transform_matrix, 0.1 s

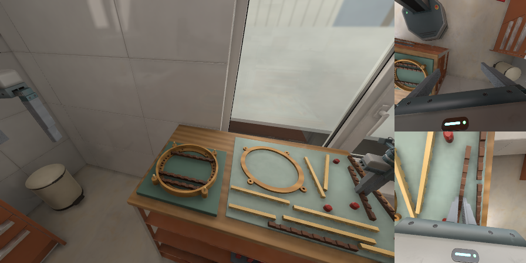R 423 -693 23, 0 0 -100, -51 -86 0, 11. L 474 424 320, 0 0 -100, 0 100 0, 128. Base. Camera 141 -7 561, 81 -6 -59, -7 -100 0
right matrix: 0.858 -0.514 0.002 0.423 -0.514 -0.858 0.001 -0.693 0.002 -0.002 -1.000 0.023; gripper: 0.011
left matrix: -1.000 -0.001 -0.002 0.474 -0.001 1.000 0.001 0.424 0.002 0.001 -1.000 0.320; gripper: 0.128
base: 0.000 0.000 0.000

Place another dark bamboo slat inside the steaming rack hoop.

right matrix: 0.858 -0.514 0.002 0.423 -0.514 -0.858 0.000 -0.693 0.001 -0.001 -1.000 0.036; gripper: 0.000
left matrix: -1.000 0.000 -0.001 0.474 0.000 1.000 0.001 0.424 0.001 0.001 -1.000 0.320
